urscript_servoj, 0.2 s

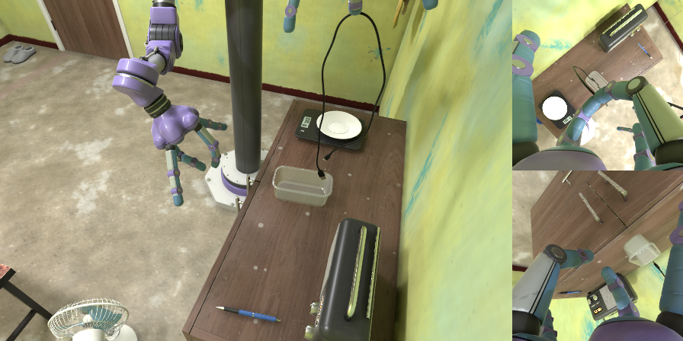R joints 38 3 70 72 -116 -24, 736 -151 110, 20 50 -84, 32 78 54, 25, tips 0 -22 179, 143 0 160, 0 22 179, -146 0 157. L joints 78 -14 61 54 -160 -124, 784 148 503, 38 13 -92, 89 -33 32, 0, tips 0 7 164, 115 0 177, -1 -8 164, -116 0 177. Camera 1344 -76 720, -68 6 -73, 9 100 0
servoj([0.6574, 0.0495, 1.2301, 1.2484, -2.0250, -0.4206]) # right
rq_move(223) # right
set_thumb([0.000, -0.022, 0.179]) # right
set_index([0.143, 0.000, 0.160]) # right
set_middle([0.000, 0.022, 0.179]) # right
set_ring([-0.146, 0.000, 0.157]) # right
servoj([1.3528, -0.2461, 1.0620, 0.9368, -2.7996, -2.1722]) # left
rq_move(255) # left
set_thumb([0.000, 0.007, 0.164]) # left
set_index([0.115, 0.000, 0.177]) # left
set_middle([-0.001, -0.008, 0.164]) # left
set_ring([-0.116, 0.000, 0.177]) # left

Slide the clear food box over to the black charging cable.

servoj([0.6581, 0.0490, 1.2291, 1.2474, -2.0248, -0.4207]) # right
rq_move(222) # right
set_index([0.146, 0.000, 0.157]) # right
servoj([1.3351, -0.2431, 1.0904, 0.9459, -2.7995, -2.1791]) # left
set_thumb([0.000, -0.002, 0.157]) # left
set_middle([0.000, 0.005, 0.154]) # left
